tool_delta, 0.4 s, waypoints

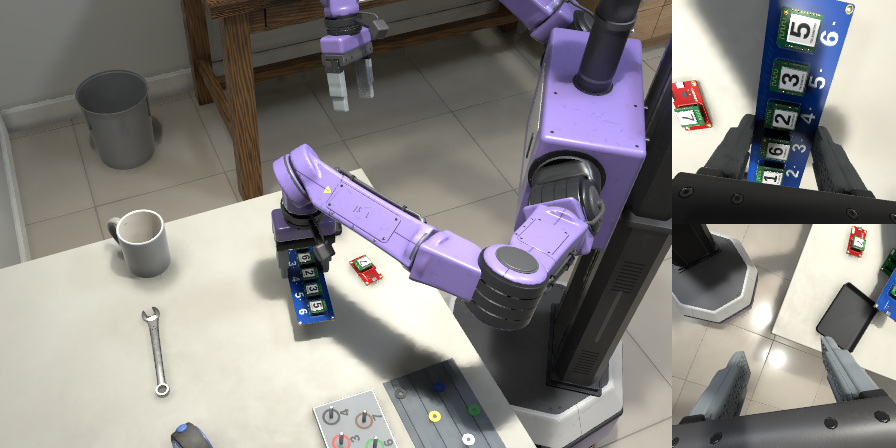R 46 876 1107, 15 91 -38, -58 -23 -78, 74. L -40 979 788, -1 100 -1, -98 -1 -21, 59. Camera 1033, 1 74 67, 100 -1 0

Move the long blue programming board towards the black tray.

R468507573480540536500 L403384502501500489490
